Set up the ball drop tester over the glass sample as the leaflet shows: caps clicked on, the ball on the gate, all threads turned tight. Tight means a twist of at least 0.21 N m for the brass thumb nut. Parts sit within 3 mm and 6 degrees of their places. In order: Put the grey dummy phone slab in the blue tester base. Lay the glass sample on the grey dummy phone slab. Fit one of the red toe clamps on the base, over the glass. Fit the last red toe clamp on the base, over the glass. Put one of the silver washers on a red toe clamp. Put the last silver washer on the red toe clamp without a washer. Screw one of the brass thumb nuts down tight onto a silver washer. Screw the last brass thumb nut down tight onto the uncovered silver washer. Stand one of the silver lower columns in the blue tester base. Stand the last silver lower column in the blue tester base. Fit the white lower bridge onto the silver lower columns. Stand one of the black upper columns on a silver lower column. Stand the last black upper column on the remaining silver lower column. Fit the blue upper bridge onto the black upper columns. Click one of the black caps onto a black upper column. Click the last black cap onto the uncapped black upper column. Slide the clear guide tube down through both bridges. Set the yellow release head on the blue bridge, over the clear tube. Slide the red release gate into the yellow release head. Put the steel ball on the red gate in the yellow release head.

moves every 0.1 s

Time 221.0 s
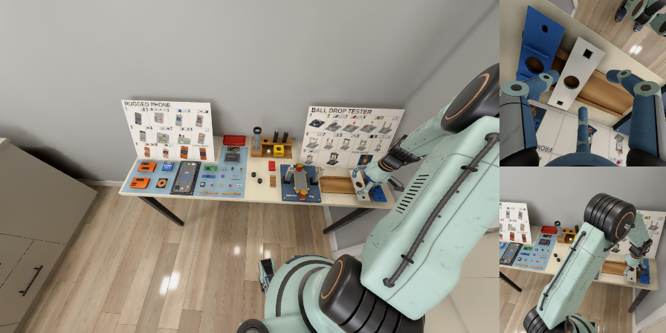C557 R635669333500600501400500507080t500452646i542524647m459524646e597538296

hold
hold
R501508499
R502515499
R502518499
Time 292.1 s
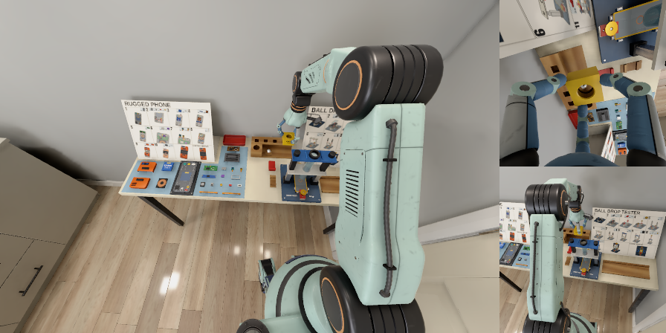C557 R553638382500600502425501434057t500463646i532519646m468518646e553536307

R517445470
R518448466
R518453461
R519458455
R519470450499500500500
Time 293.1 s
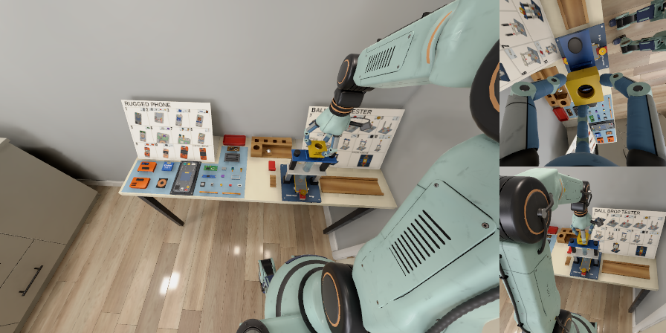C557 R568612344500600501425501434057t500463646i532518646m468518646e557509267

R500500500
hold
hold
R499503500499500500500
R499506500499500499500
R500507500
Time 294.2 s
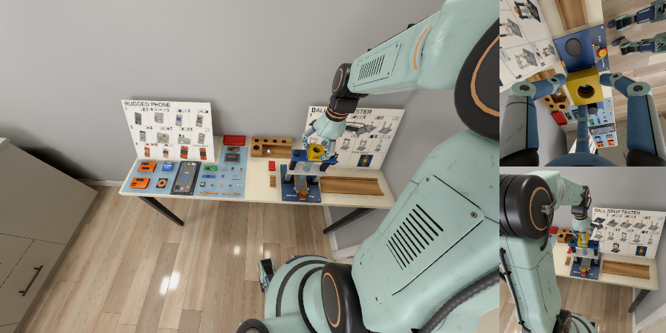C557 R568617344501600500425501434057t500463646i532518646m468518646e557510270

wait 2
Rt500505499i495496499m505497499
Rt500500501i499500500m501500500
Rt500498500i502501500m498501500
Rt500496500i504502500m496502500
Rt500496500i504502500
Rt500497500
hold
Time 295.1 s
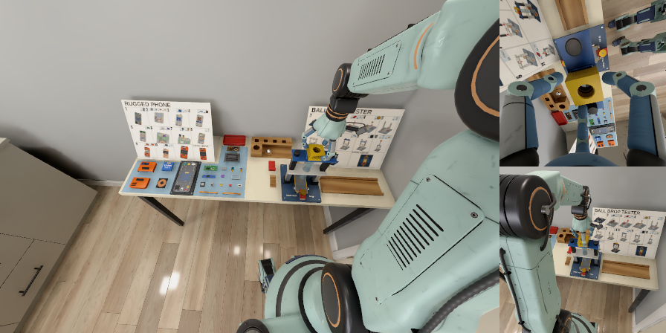C557 R568617344501600500425501434068t500457647i537521647m463521646e557510270

Rm499501500
Rt500499500
hold
R500498500
R500495500
R500491500
R500488499
R500490499
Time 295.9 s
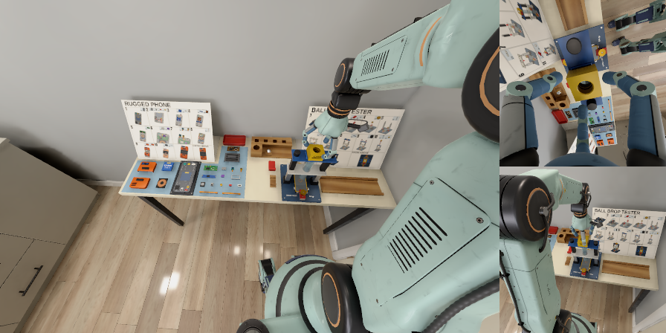C557 R568614344501600500425501434069t500457647i537521647m463521646e557509268

R500495500
hold
hold
R495494507500510500500t500506500i495497500m505497500
R490490516500521500500t500512500i489494500m510494500
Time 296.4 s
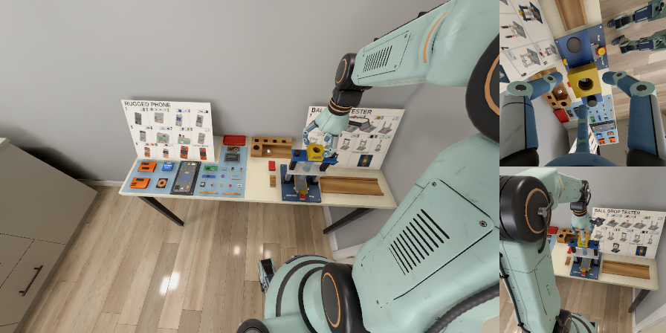C557 R567612344501600500423501436069t500457647i537521647m463521646e557509268

R481497527500532500500t500512500m510494500
R474510535500541500500t500513500i489494500m510494500
R470523535501545500500t500504499i495497499m504498499
R471533529501546500500t500514494i482490492m517490493
R473541522501548500500t500503500i497498500m503498501
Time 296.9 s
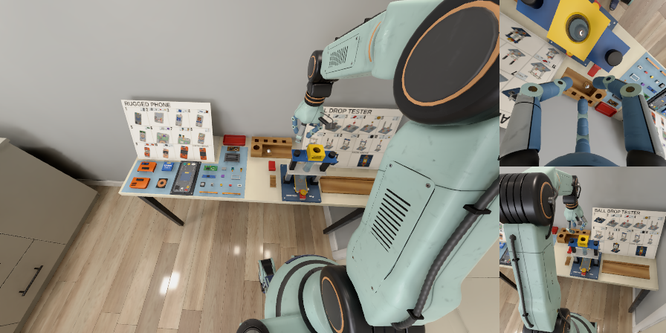C557 R554619361501600500400501510031t500476645i520511645m479512645e554517284

R475547516501547500500m500500502
R476552511501547501500t500504499i494496498m506497498
R478554506501547501500t500499501i503501501m499501501
R480557501501546500500
R482558497501544500500
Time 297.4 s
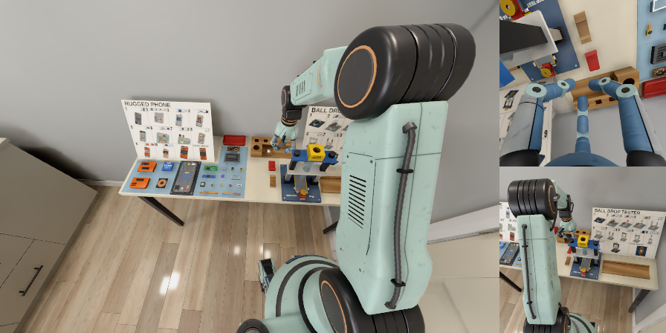C557 R541647367501600500444501583027t500478646i518510646m482511646e548529300

R485557494502542500500
R488552493502537500500t500499500
R492541492501530501500
R495528494500521501500i500501500
R497514497500511500500
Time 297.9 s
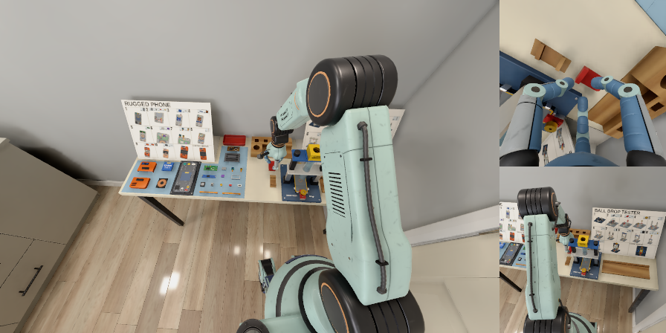C557 R535671364500600500504500600031t500476647i521512646m480512647e544541310

R499504499501504500500
hold
hold
R500509500500499500500
R499518500
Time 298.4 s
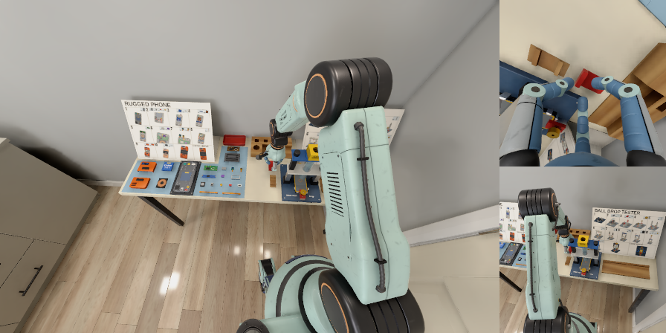C557 R535674364500600501507499600031t500476647i521512646m480512647e543543312

R499518500
R500514500
R500508500
R500503500
hold
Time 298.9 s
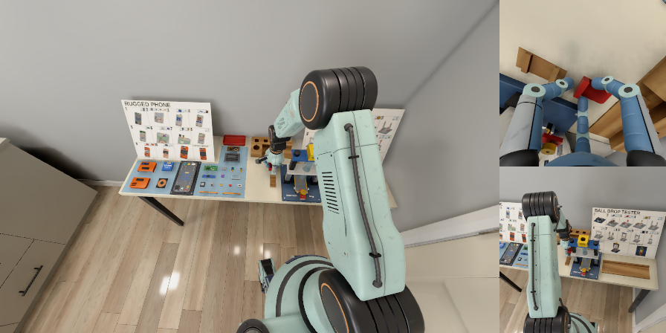C557 R534680364500600501507499600031t500476647i521512646m480512647e543547314

hold
Rt500505500i496498500m504497500
hold
Rt500505500i496498500m505497500
Rt500505500i496497500m505497500
Rt500505500i496497500m505498500
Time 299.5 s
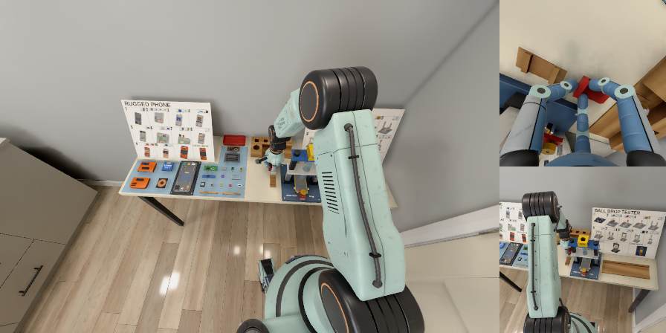C557 R534680364500600501507499600018t500483647i516509647m486508647e543547314

Rt500505500i496497500m505497500
Rt500500499i496497500m505497500
Ri495497500m500499500
Rt500500499i495497499
Ri495497499
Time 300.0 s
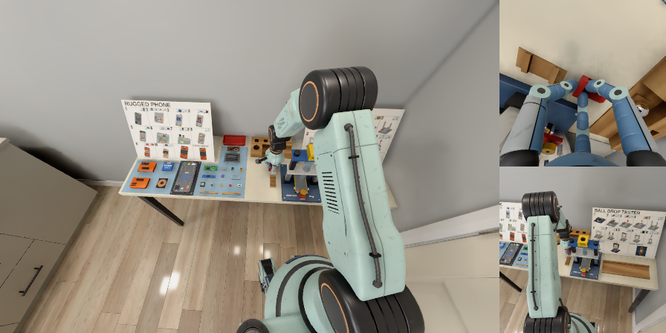C557 R534680364500600501507499600013t500483647i511506647m488507647e543547314

Rt500502499i498498498m504498498
Rt500505498i495496497m509495496
Rt500509496i492495495m512493494
Rt500510496i491494495
R500499500m505494496
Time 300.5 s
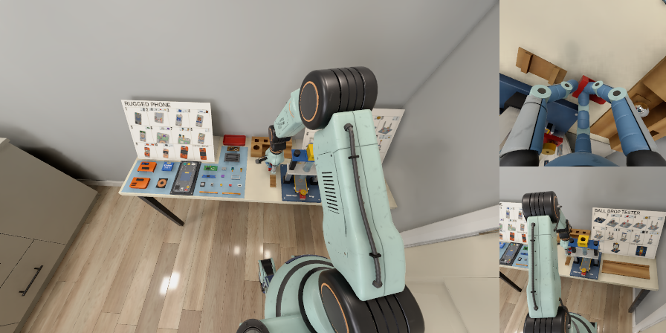C557 R534680364500600501507499600006t500484646i507505645m494505645e543547314

R500497500i492494495m507494495
R500494500t500508496i492494495
R500492500
R499483499
R497468497
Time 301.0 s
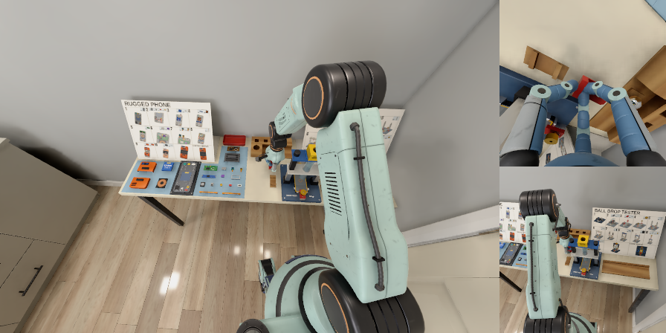C557 R534676364500600501507499600006t500484646i507505645m494505645e543543312

R493454492499500500500
R489444485
R487440478498500500500
R486441471
R489443465498500500500
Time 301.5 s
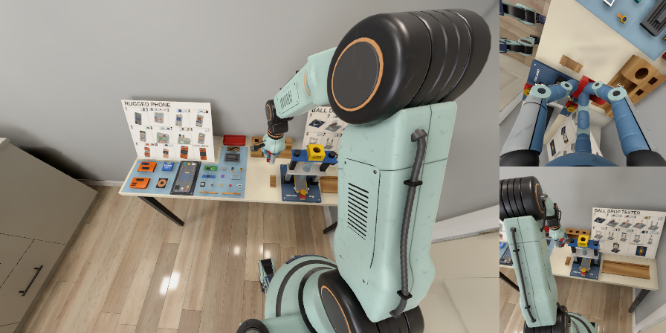C557 R528646354500600500507500600006t500484646i507505645m494505645e543524293

R495446459497500500500
R507452455
R520459453497500500500
R534467455
R547476460497500500500
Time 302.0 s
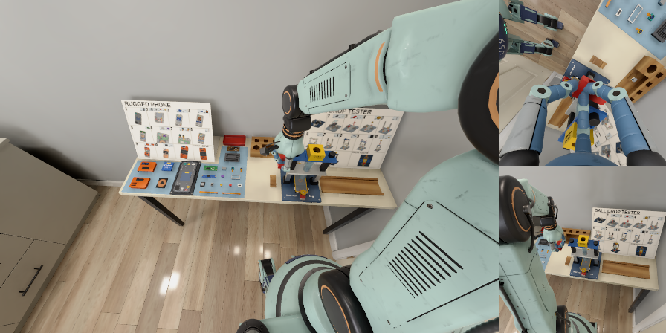C557 R538621328500600497506503600006t500484646i507505645m494505645e551508264

R556486468497500500500
R560494477
R553499488498500499500
R539501499498500499500
R525502504
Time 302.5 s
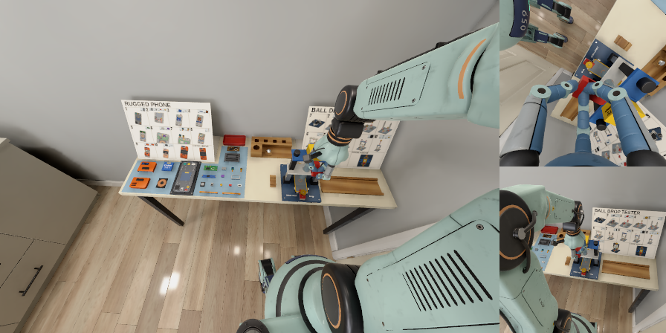C557 R562618320499600495506505600006t500484646i507505645m494505645e555505253

hold
R503500501
R500500500
hold
hold
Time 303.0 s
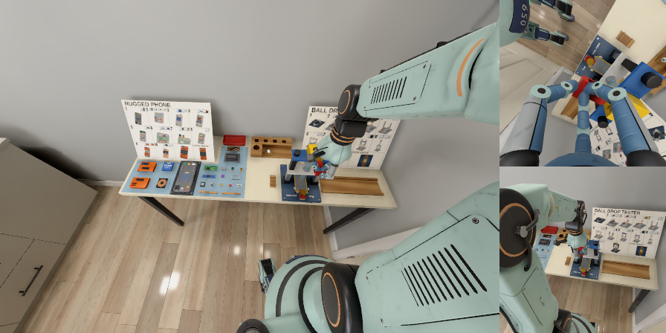C557 R565618320500600494506506600006t500484646i507505645m494505645e555505255

R501500504
R501500508500501499500
R501500509
R500500507
R500500506
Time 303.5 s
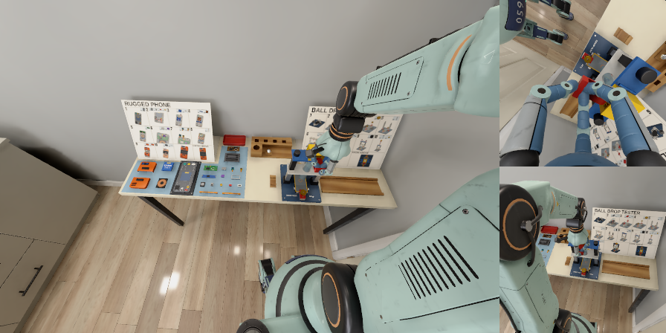C557 R565618324501600494507506600006t500484646i507505645m494505645e555506257

R501500506
hold
hold
hold
R500500505
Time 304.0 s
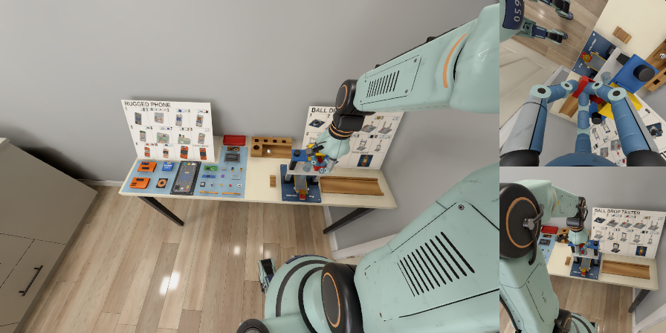C557 R566618325501600494507506600006t500484646i507505645m494505645e556506259

R500500510
R500500513
R501500512
hold
R500500502501500500500
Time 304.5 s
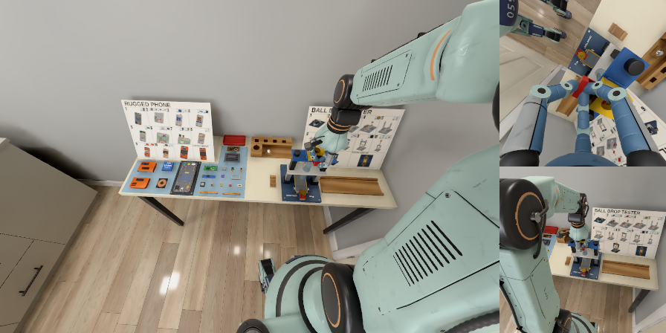C557 R566618330501600494507506600006t500484646i507505645m494505645e556507263

hold
hold
hold
Rt500505497i497497497m502497497
Rt500499499i506502500m493502500
Rt500495501i512506502m487506502
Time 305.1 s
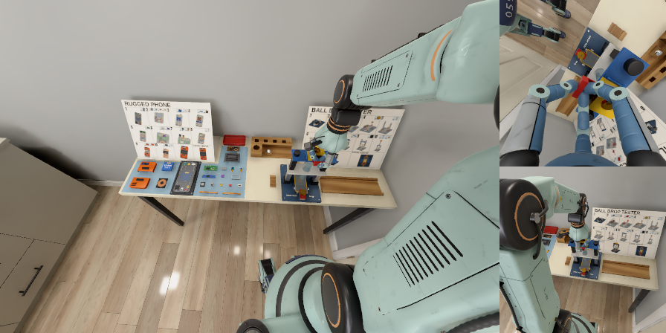C557 R566618330501600495507505600011t500482646i509507645m491507644e556507263

Rt500494501i513506502m487506503
Rm491504502
Rt500498500i504502500
Rm499500500
hold
hold
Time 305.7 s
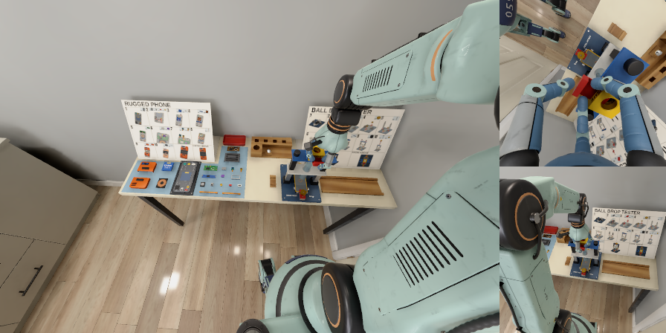C557 R566618330501600495507505600029t500477647i520511646m481511647e556507263

R500492499t500503499i498499499m503498499
R500485496t500509497i490494496m511494495
R499489487502499500500t500515494i482489491m519489490
R499498481504499501500t500499501i500500501m498501501
R499505481504499501500
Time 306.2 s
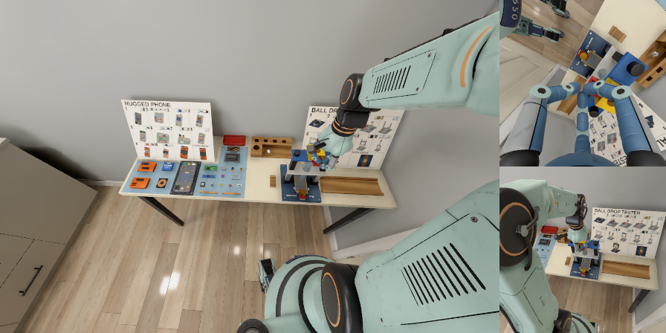C557 R566614326500600498506502600004t500488643i509505642m493504641e555505255

R499510486503500500500
R499511495502500500500
R500510503i502501501m499501501
R500506507
R500502509
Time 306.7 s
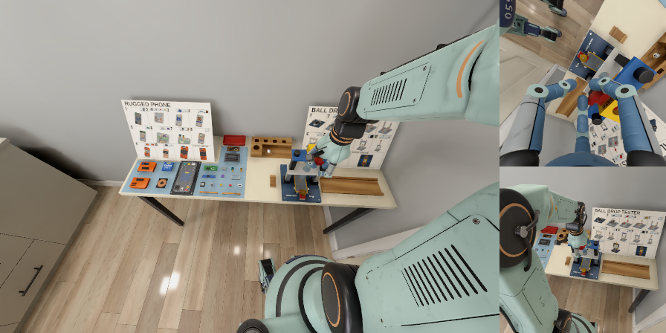C557 R565619324500600501506499600023t500480646i517510646m483510647e555505254

R501499509
R501500508
R500500505
hold
hold
hold
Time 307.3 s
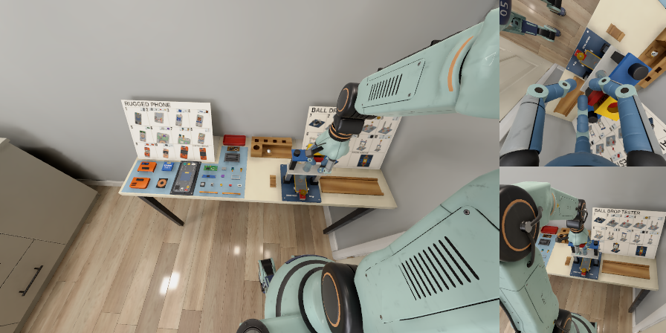C557 R566619327500600501506499600023t500480646i517510646m483510647e556506257

R500499498t500496500i503502500m497502500
R500496495
R500489495i503502500m497502500
R499482498
R495480508500502500500
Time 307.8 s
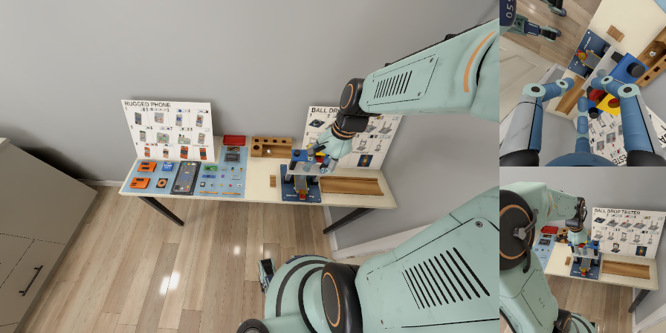C557 R565614326500600501506499600031t500476646i521512646m480512647e555505253

R489483521499503500500
R482490536499504500500
R476497548500506500500
R473507552500506500500
R472516552500506500500
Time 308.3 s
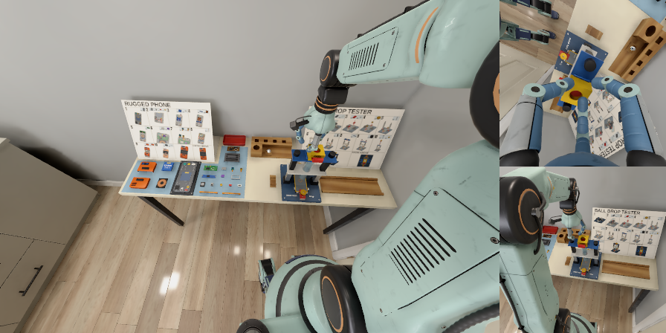C557 R555610346500600500515500599032t500476646i521512646m479512647e554509268

R473525550501506500500
R474531548501506501500
R475537546501506501500
R477541542501505500500
R479546538502505500500
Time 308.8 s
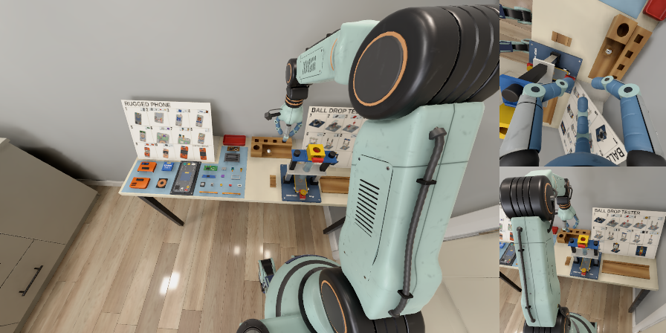C557 R543625369500600500525500597032t500476646i521512646m479512647e549525296

R481550535502505501500
R484553532501505501500
R485555528501505500500
R488556521501504500500
R492554515501504501500
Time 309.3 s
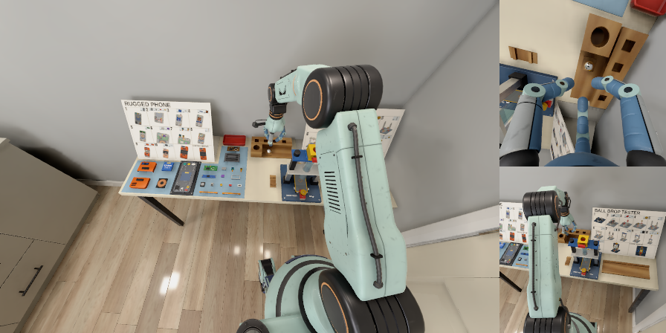C557 R533653387500600500534500594032t500476646i521512646m479512647e544548315

R496545509502503501500
R498532504
R499517501501501500500
hold
hold
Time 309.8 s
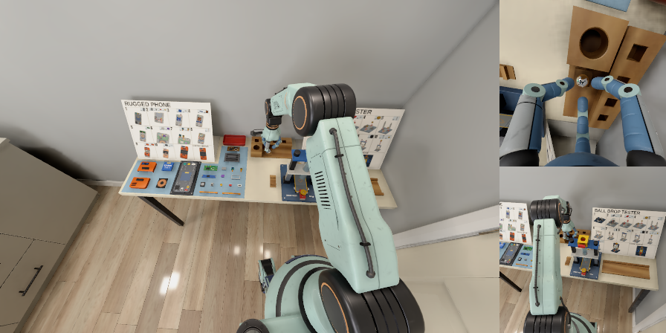C557 R531670391500600501537499593032t500476646i521512646m479512647e542558320

R501500500
hold
hold
R500508500
R500515500
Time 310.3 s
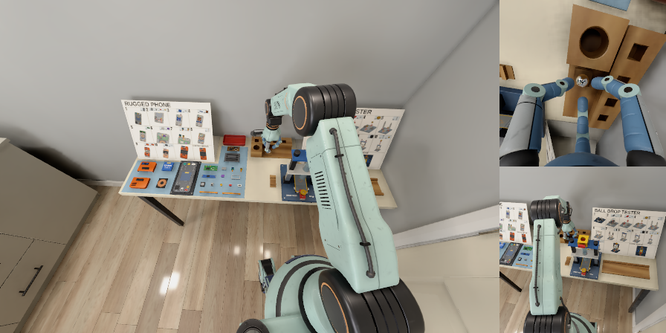C557 R532672391500600501537499593032t500476646i521512646m479512647e542559321

R500517500500499499500
R500514500
R500508500500500500500
hold
hold
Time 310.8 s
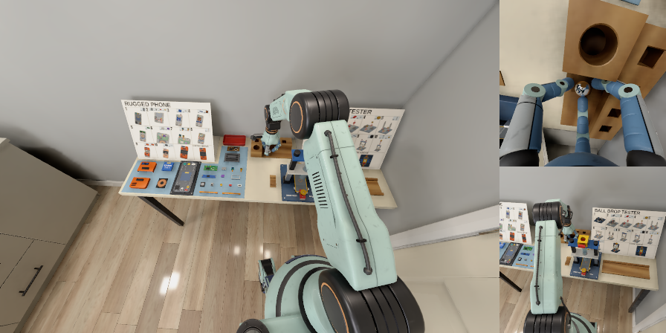C557 R532677391500600501537499593032t500476646i521512646m479512647e542562322

Rt500505500i496497500m504497500
hold
Rt500505500i496497500m504497500
Rt500505500i496498500m505498500
Rt500499500i496498500m505498500
Rt500503498i496498498m504498498
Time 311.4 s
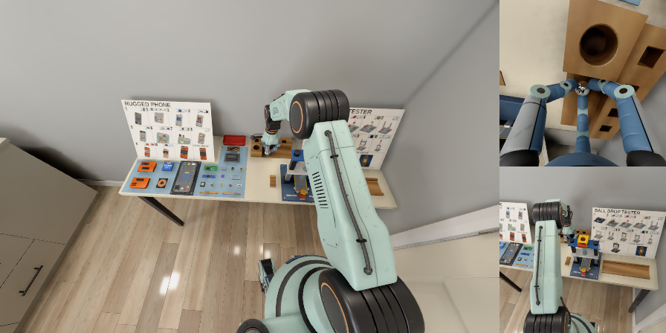C557 R532677391500600501537499593022t500481647i516509647m484509648e542562322

Rt500508496i491495495m509494494
Rt500513494i485492491m515491491
Rt500513494i484491491m516491491
R500497500
R500494500
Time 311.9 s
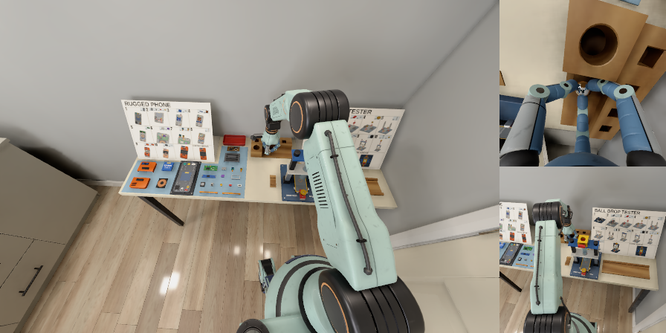C557 R532677391500600501537499593019t500482646i515509646m485508646e542562322

R500491500
R500487499
R501476498500499500500
R503464497500498500500
R508453492500497500500
